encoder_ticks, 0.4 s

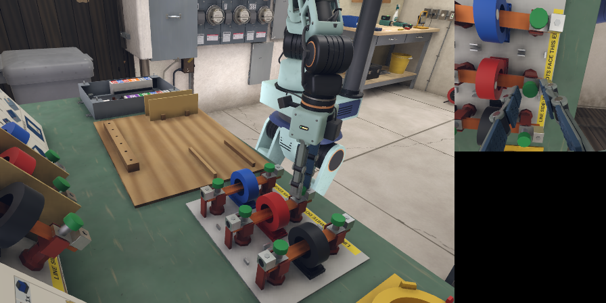R joints -26 34 28 106 -21 45 -44, 349 357 104, 0 0 -100, -94 -34 0, 36. Torso joints 412. Base. Camera 816 727 491, -50 -72 -48, -83 55 5
1747,2436,2363,3254,1804,2561,1545,36,412,0,0,2048

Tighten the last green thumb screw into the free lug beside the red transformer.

1852,2477,2507,3255,1683,2597,1029,36,412,0,0,2048
